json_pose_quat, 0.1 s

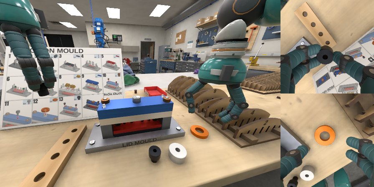R 454 -154 931, 0 1 -100, -31 -95 -1, 61, tips 0 -40 145, 12 38 146, -12 38 146. L 369 252 1031, 0 1 -100, 45 89 1, 16, tips 0 16 144, 12 -18 146, -12 -17 146. Base. Head 7 22. Camera 200 11 1080, 92 11 -37, 12 -99 0
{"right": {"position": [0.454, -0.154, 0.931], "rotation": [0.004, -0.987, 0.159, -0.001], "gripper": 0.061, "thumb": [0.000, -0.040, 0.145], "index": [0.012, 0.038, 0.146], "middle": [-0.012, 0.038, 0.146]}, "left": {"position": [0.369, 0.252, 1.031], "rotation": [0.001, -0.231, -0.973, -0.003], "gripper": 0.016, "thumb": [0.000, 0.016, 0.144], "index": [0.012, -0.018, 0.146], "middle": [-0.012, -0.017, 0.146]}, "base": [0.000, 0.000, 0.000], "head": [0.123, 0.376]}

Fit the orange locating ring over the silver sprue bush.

{"right": {"position": [0.455, -0.150, 0.919], "thumb": [0.000, -0.041, 0.145], "middle": [-0.012, 0.039, 0.146]}, "left": {"gripper": 0.001, "thumb": [0.000, -0.004, 0.135], "index": [0.012, -0.001, 0.139], "middle": [-0.012, 0.001, 0.139]}, "head": [0.121, 0.376]}
